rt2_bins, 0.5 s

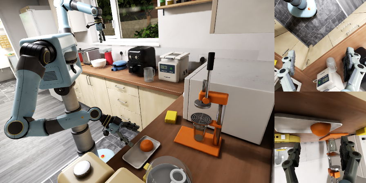R 454 -431 72, 78 -20 -58, 30 95 8, 88. L 266 331 464, 0 0 -100, 0 100 0, 104. Camera 472 -1008 599, 3 90 -43, 99 -8 -10

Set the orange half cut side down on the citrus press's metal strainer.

0 128 128 121 128 128 128 39 128 128 121 128 128 128 0
